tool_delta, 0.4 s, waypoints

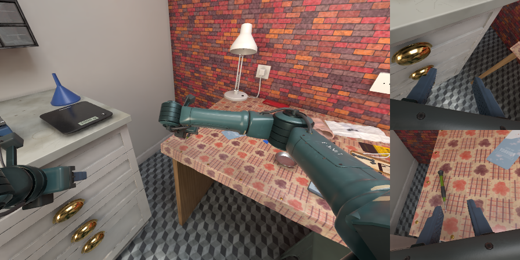R -23 357 536, 21 70 68, 96 0 -29, 40. L -328 332 275, -17 70 69, 97 -1 24, 60. Base. Head -22 34. Camera 451, 0 55 83, 100 0 0

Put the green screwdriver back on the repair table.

R503510483500499500500 L500500500 B500500500
